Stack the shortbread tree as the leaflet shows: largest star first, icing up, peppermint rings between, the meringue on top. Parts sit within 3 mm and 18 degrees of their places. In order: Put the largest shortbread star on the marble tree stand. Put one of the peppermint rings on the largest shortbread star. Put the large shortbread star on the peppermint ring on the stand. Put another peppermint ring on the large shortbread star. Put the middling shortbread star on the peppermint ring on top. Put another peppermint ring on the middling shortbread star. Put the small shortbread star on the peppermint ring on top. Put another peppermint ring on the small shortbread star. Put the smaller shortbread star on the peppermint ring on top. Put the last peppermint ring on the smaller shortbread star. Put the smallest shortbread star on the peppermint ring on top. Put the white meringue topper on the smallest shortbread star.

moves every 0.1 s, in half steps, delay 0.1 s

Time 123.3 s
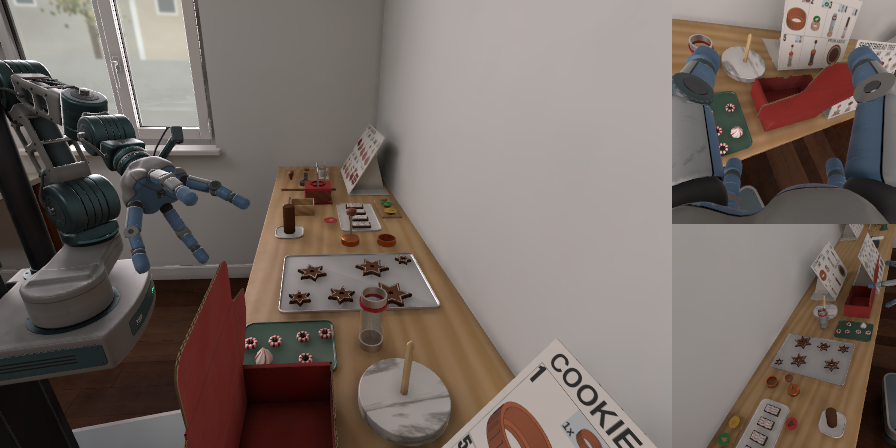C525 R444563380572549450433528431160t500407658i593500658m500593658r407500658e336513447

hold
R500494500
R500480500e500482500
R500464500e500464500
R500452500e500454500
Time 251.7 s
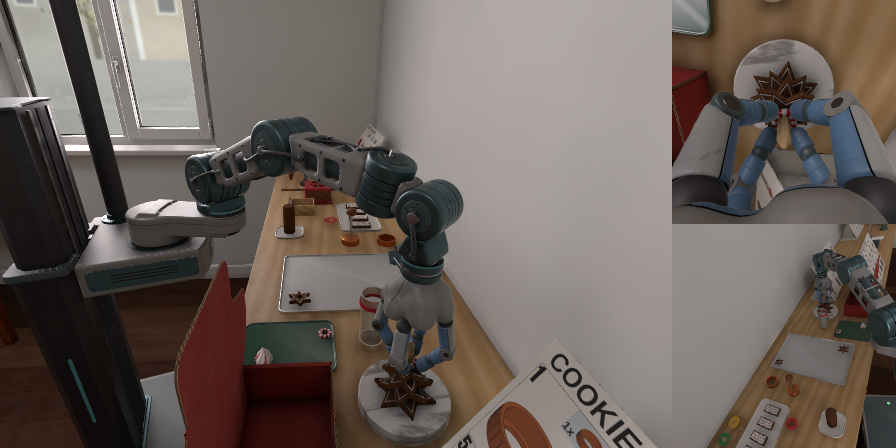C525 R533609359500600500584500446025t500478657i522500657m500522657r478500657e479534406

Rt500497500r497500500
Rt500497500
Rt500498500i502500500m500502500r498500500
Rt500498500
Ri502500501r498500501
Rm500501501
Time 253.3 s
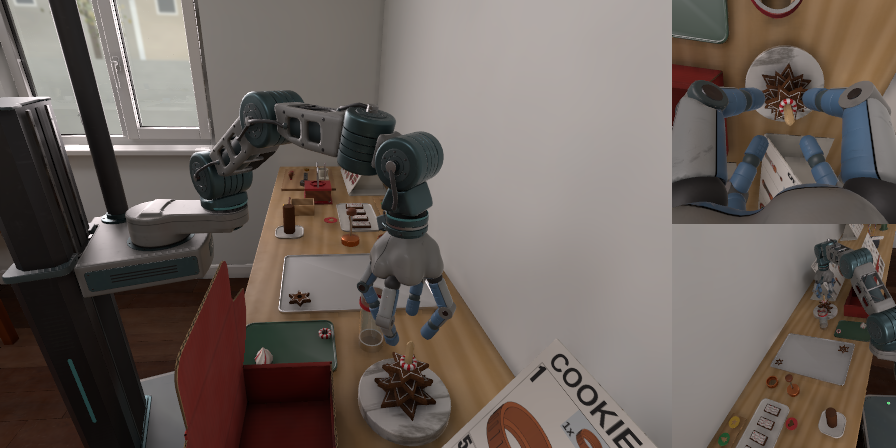C525 R528594365508600495584491446061t500459657i540500658m500540658r460500658e473523415

R425498587484502471500
R423504589487502470500
R423512587489502470500
R424518583490502474500
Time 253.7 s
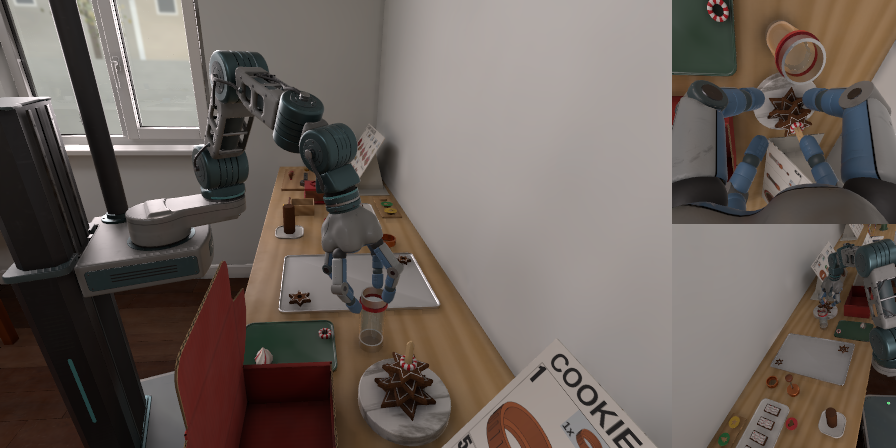C525 R514593382530594484578466447062t500459657i540500658m500540658r460500658e453507440

R428526584495502479500
R430536582500502486500
R433544578503502492500
R433546576507500497500
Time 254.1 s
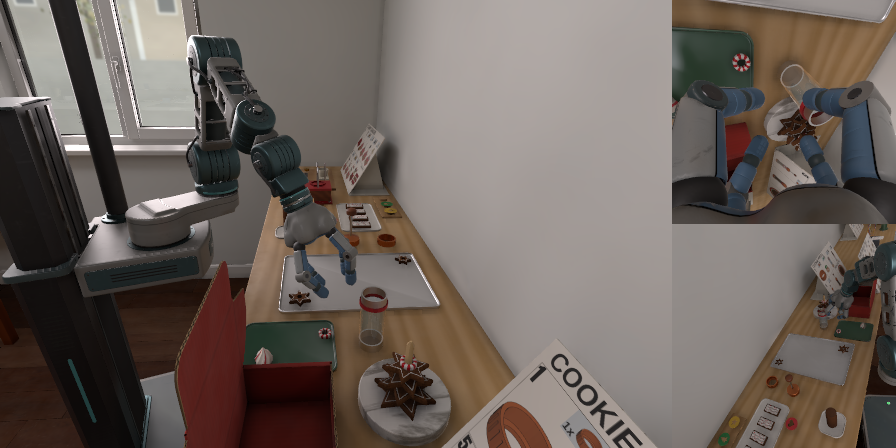C525 R500599400543588480571454448062t500459657i540500658m500540658r460500658e436500456

R435546577508500499500e461496530
R435548577508500501500e463498527
R435548579510500502500e468498521
R437546575510500502500
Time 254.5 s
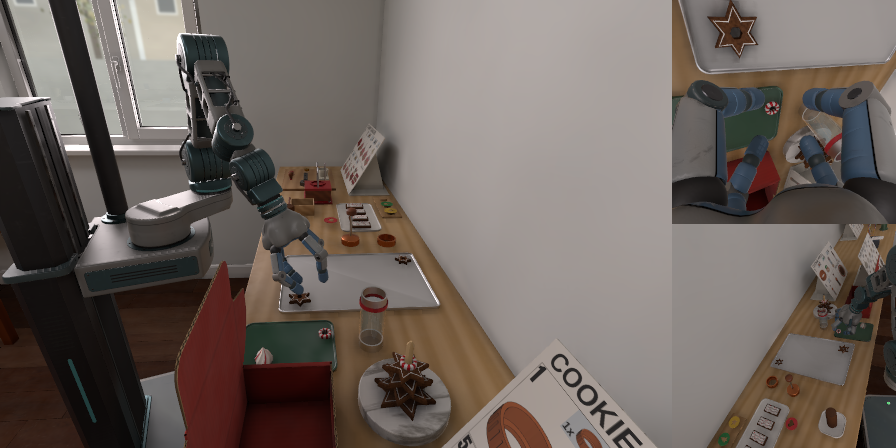C525 R486609416544588485571455445062t500459657i540500658m500540658r460500658e428499463

R447544564509500506500
R461538553510500512500
R482534534511500522500
R499528516509500530500
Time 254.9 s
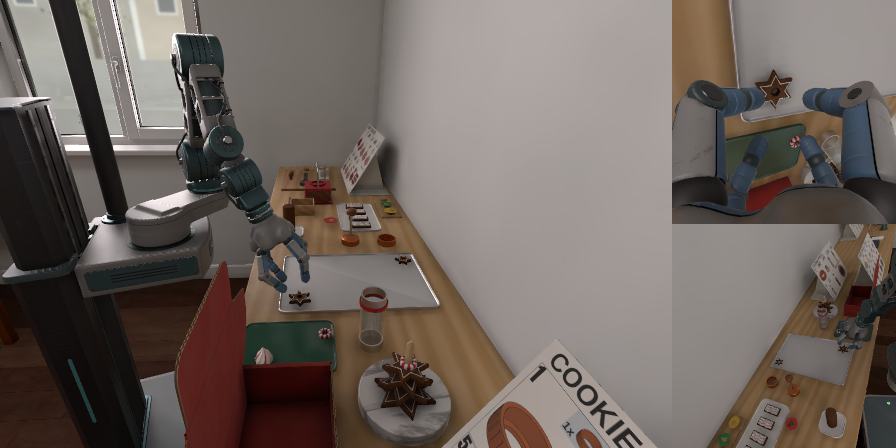C525 R476618429539592491573463442062t500459657i540500658m500540658r460500658e424498466

R514522502508500536500
R521520497508500538500
R523518496506500535500
R521516495505500531500
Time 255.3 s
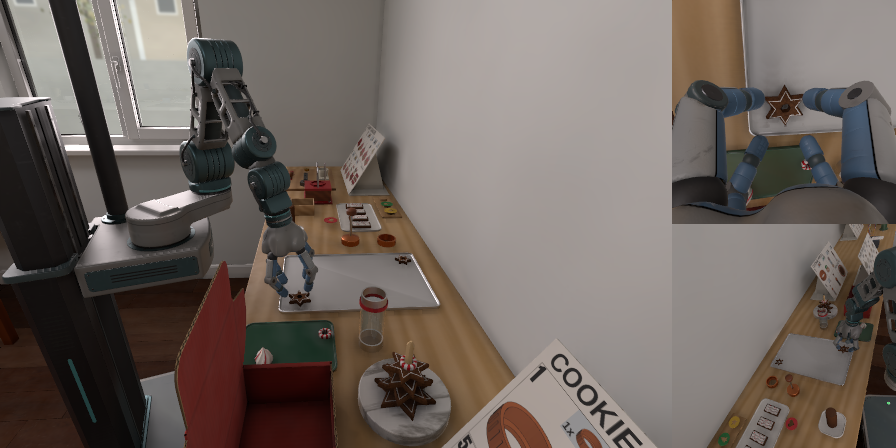C525 R478623430515599497579486441062t500459657i540500658m500540658r460500658e434501463

R514512498504500523500
R509508497504500515500
hold
R500502500500500502500
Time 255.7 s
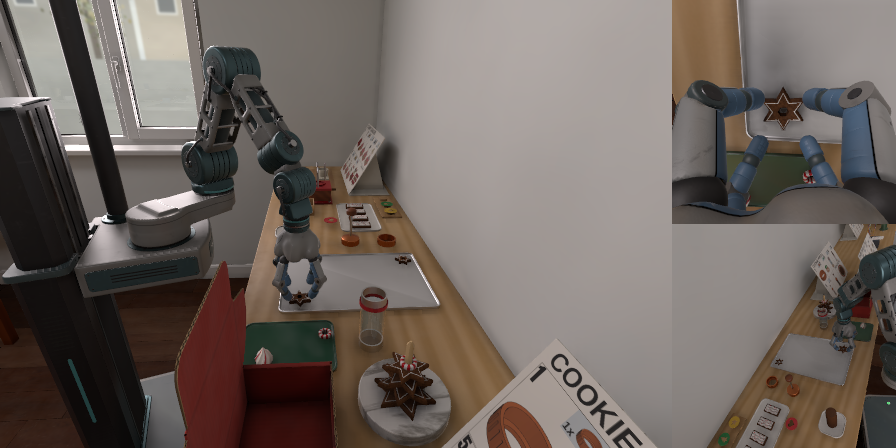C525 R481625430500600500580500440062t500459657i540500658m500540658r460500658e444504460

R500500500
hold
hold
R500506500
R500512500e500512498
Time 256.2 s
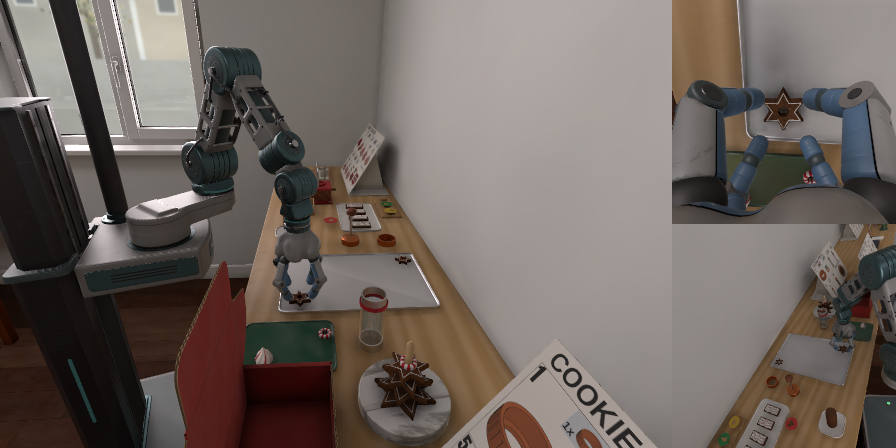C525 R481625430500600500580500440062t500459657i540500658m500540658r460500658e445505459

R500518500e503514496
R498520502500498500500e509510493
R500522500
R502520500
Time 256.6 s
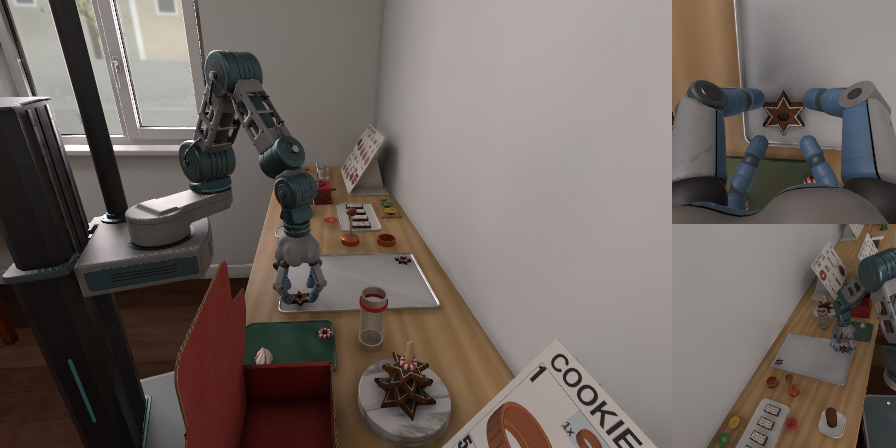C525 R480628430500600500581500441062t500459657i540500658m500540658r460500658e446507458

R500512502
R500508500
hold
Rm500501500r499500500
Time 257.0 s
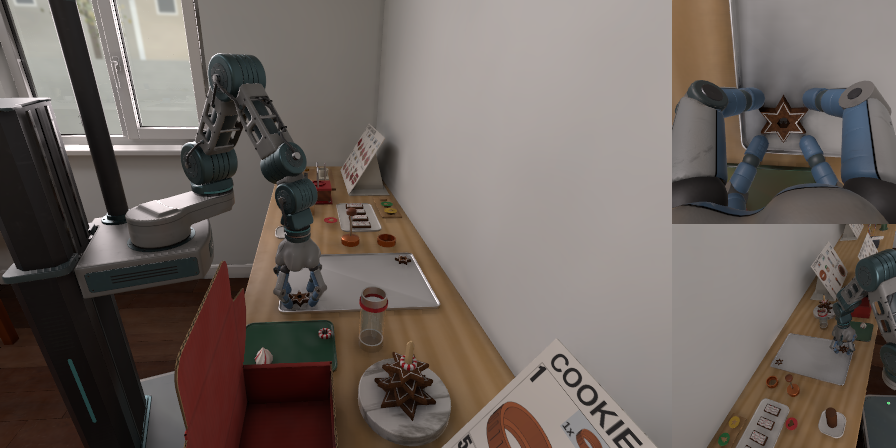C525 R481631430500600500581500441061t500459657i540500658m500540658r460500658e447508457

Rt500512500i488500500m500488500r512500500
hold
Rt500512500i487500500m500487500r512500500
Rt500501499i497500499m500497499r502500499
Rt500501498i496500497m500496497r504500497
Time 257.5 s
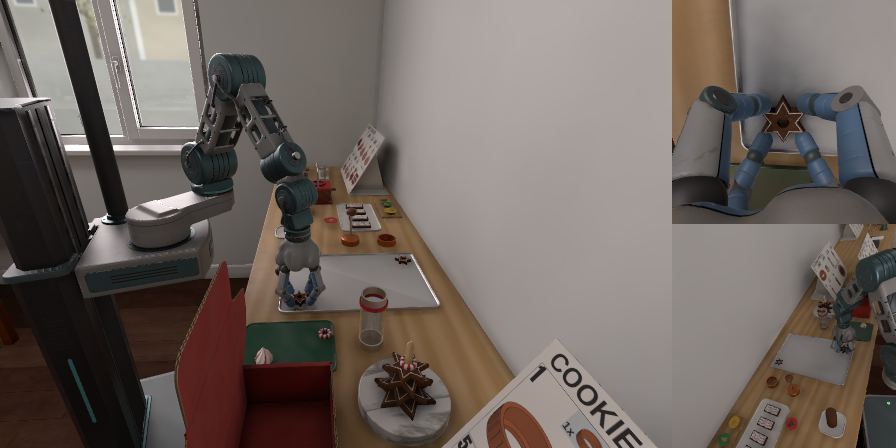C525 R481631430500600500581500441043t500469658i532500658m500532658r468500658e447508457

hold
Ri496500498r504500498
Rm500497499r503500499
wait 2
R498498500
R500492502
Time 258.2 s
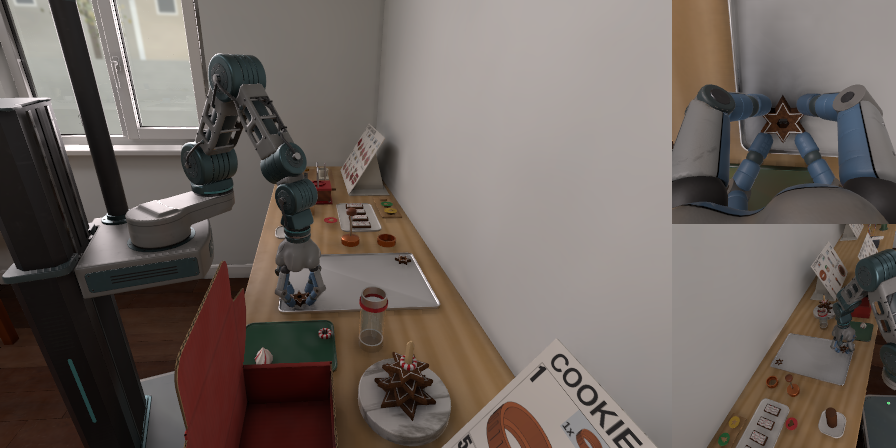C525 R481631430500600500581500441044t500469657i532500657m500531657r468500657e447508457

R506480503
R513474508
R529478521500498500500
R548486532500494500500
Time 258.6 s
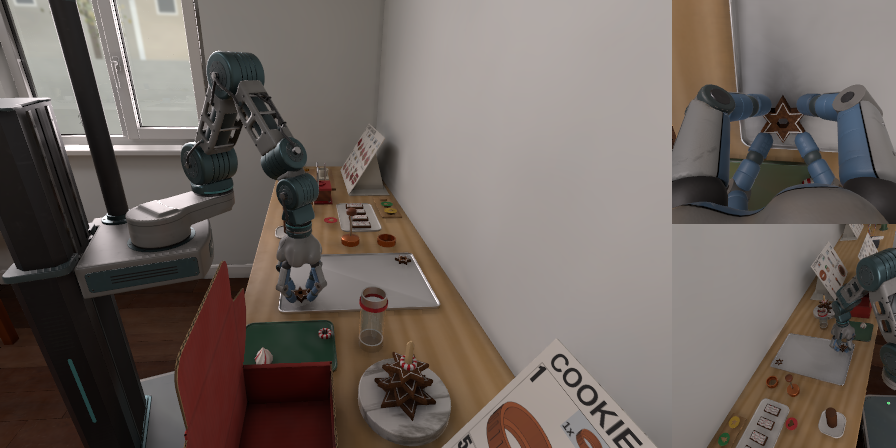C525 R482628431500600500581500441044t500469657i532500657m500532657r468500657e446506459

R562494542500492500500
R569498548500492500500
R573500550500492500500
R575500550500492500500
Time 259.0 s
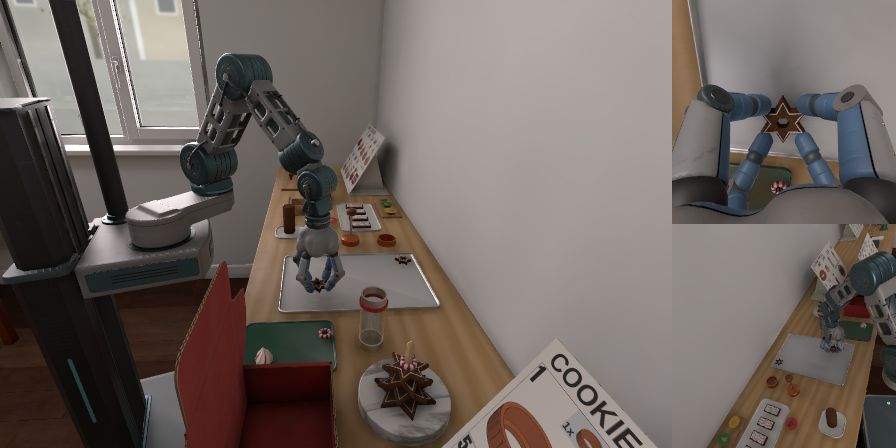C525 R494626439500600500583500445044t500469657i532500657m500532657r468500657e451508463

R575500550500492500500
R575500550500492498500
R573500550502492498500
R573500550502492498500e535530520
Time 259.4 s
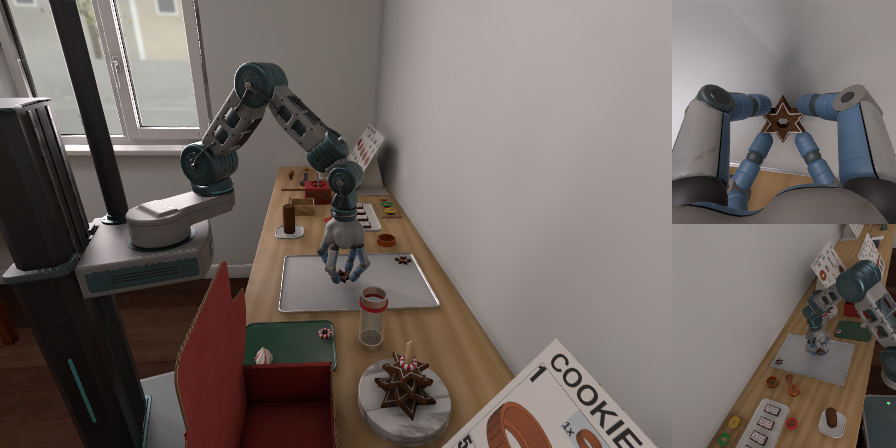C525 R510626449500600499587500450044t500469657i532500657m500532657r468500657e460512467

R575500550500492500500
R575500552500492500500
R575502550500494498500
R573500548500492498500
